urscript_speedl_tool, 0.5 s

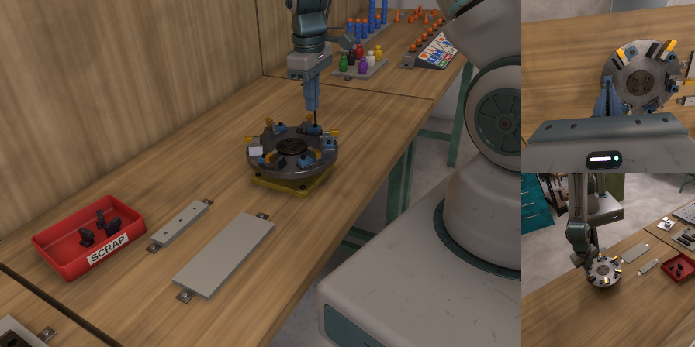R 74 385 841, 1 100 -1, -56 0 -83, 4. Base. Camera 525, -5 55 83, 100 10 0

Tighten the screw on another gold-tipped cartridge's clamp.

speedl(in_tool([0.008, 0.012, 0.000, 0.00, -0.01, -2.22]), a=5)
rq_move(255)
set_base([0.000, 0.000, 0.000])
